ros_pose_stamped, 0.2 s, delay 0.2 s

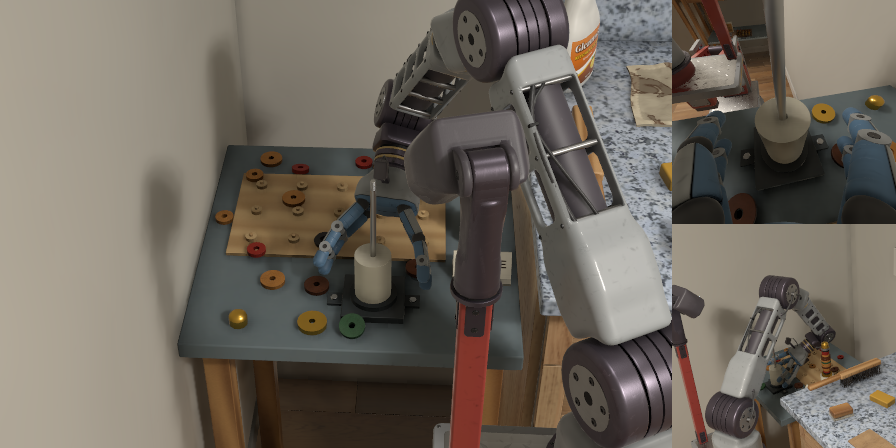R 617 310 55, -84 15 -53, 18 98 -1, 126, tips 19 -74 147, 18 74 147, -18 73 147, -18 -74 147. Camera -563 249 1118, 77 7 -64, 8 -100 -2
pose: {position: {x: 0.6171, y: 0.3095, z: 0.0549}, orientation: {x: -0.080, y: -0.870, z: -0.039, w: 0.484}}
gripper: {position: 0.1261}
thumb: {thumb_x: 0.0186, thumb_y: -0.0737, thumb_z: 0.1468}
index: {index_x: 0.0184, index_y: 0.0741, index_z: 0.1468}
middle: {middle_x: -0.0184, middle_y: 0.0732, middle_z: 0.1467}
ring: {ring_x: -0.0184, ring_y: -0.0735, ring_z: 0.1466}

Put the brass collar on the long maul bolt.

pose: {position: {x: 0.6240, y: 0.3108, z: 0.0695}, orientation: {x: -0.040, y: -0.899, z: -0.017, w: 0.435}}
gripper: {position: 0.1073}
thumb: {thumb_x: 0.0186, thumb_y: -0.0588, thumb_z: 0.1470}
index: {index_x: 0.0184, index_y: 0.0615, index_z: 0.1471}
middle: {middle_x: -0.0184, middle_y: 0.0615, middle_z: 0.1469}
ring: {ring_x: -0.0184, ring_y: -0.0612, ring_z: 0.1469}
